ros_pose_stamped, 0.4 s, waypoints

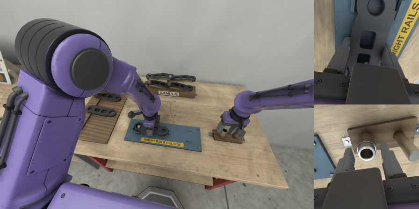R 478 -265 58, 0 -1 -100, 4 -100 1, 50. L 437 106 21, 0 0 -100, -100 -4 0, 56. Base. Head 11 50. Camera 127 14 603, 63 12 -76, 19 -98 0
right_pose: {position: {x: 0.4781, y: -0.2655, z: 0.0576}, orientation: {x: 1.000, y: 0.019, z: -0.001, w: 0.003}}
right_gripper: {position: 0.0497}
left_pose: {position: {x: 0.4372, y: 0.1060, z: 0.0207}, orientation: {x: 0.720, y: -0.694, z: -0.002, w: 0.000}}
left_gripper: {position: 0.0557}
base: {forward: 0.0000, left: 0.0000, turn_left: 0.000}
head: {pan: 0.187, tilt: 0.870}

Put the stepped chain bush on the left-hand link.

right_pose: {position: {x: 0.4783, y: -0.2656, z: 0.0565}, orientation: {x: 1.000, y: 0.020, z: 0.000, w: 0.003}}
left_pose: {position: {x: 0.4363, y: 0.1067, z: 0.0172}, orientation: {x: 0.720, y: -0.694, z: -0.002, w: 0.000}}
left_gripper: {position: 0.0457}
